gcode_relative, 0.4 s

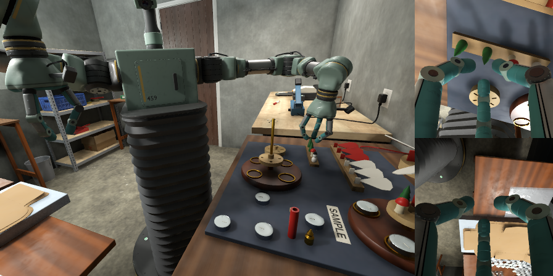R 350 -267 243, 0 0 -100, 41 -91 0, 31, tips 0 -23 146, 20 12 147, -20 12 146. L 331 513 85, -17 -1 -99, 98 5 -17, 26, tips 0 21 147, 18 -10 147, -18 -11 147. Base. Camera 832 -74 352, -89 29 -35, 33 94 -6

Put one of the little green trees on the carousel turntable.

T1 G91 G1 X0.4 Y0.2 Z-0.1 A0.0 B0.0 C0.0 S30.4
T2 G91 G1 X0.7 Y0.0 Z0.6 A-0.1 B0.0 C-0.2 S25.7
